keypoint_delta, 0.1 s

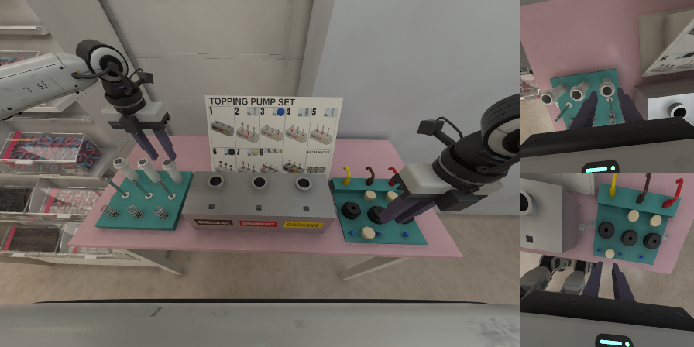R 310 384 169, 0 100 0, 100 0 -2, 23. L -299 388 372, 0 100 0, 100 0 -3, 46. Base. Head 0 52. Camera 515, 0 79 61, 100 0 0

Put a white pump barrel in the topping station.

R544527502500500500500500500 L500500500 E500500
